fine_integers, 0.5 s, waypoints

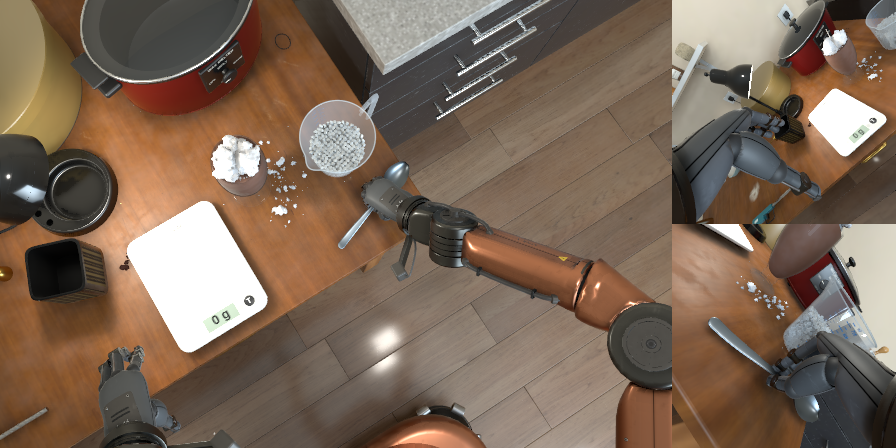R 647 -249 15, 17 3 -98, 95 26 18, 1, tips 12 29 105, 17 42 106, 3 44 105, -11 44 103. L 548 146 306, 0 0 -100, -100 0 0, 81, tips 13 10 103, 18 -89 104, 3 -89 105, -11 -90 102. Camera 487 -66 1045, 16 -10 -98, -53 -85 1
64661,-24927,1519,18347,23904,1948,113,1217,2927,10460,1736,4247,10553,347,4354,10476,-1085,4445,10264,54770,14583,30608,22209,-22214,-6,8060,1260,1029,10332,1776,-8899,10427,336,-8948,10526,-1057,-9013,10209

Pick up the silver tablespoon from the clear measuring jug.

63895,-25011,1438,16919,25553,1222,0,1352,3751,10237,1726,3871,10443,345,4405,10474,-1026,4243,10196,54805,14530,30625,22210,-22216,-1,8060,1259,1029,10332,1776,-8899,10427,336,-8948,10526,-1057,-9013,10209
